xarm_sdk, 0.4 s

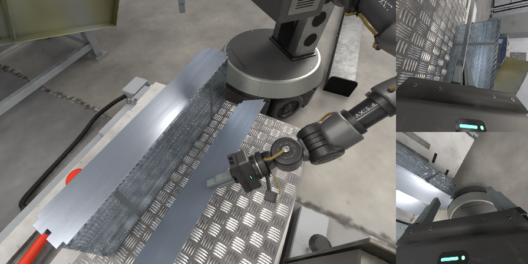R 457 24 563, 0 0 -100, 0 -100 0, 110. L 532 612 331, 91 -7 -40, 35 -37 86, 2. Camera 605 807 862, -13 -58 -81, -96 29 -5
right.set_servo_cartesian([457.3, 23.7, 563.0, 179.9, 0.1, 0.0])
right.set_gripper_position(850)
left.set_servo_cartesian([531.9, 611.6, 331.3, 114.9, -18.3, 77.1])
left.set_gripper_position(15)

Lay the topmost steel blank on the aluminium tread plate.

right.set_servo_cartesian([456.4, 23.3, 514.7, 180.0, 0.0, 0.0])
left.set_servo_cartesian([531.6, 611.6, 286.3, 112.9, -18.9, 78.2])
left.set_gripper_position(4)
